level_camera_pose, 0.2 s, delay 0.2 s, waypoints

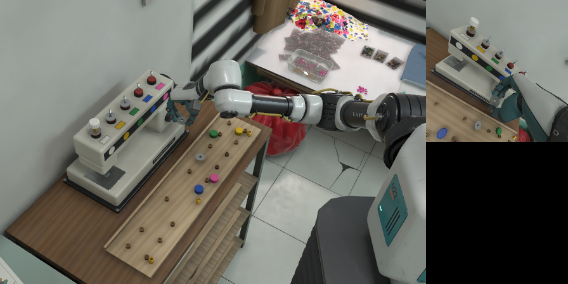R -10 994 957, 0 100 0, -86 0 51, 22, tips 15 29 124, 24 66 125, 6 66 125, -10 42 57, -22 42 51. Base. Camera 1207, 5 75 66, 100 -7 0
R497748489500600500414500551022t500500500i500500500m500500500r500500500l500500500 B500500500

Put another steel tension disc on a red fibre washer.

R482733502500600500414500551008t500507498i499497499m500495498l501499500
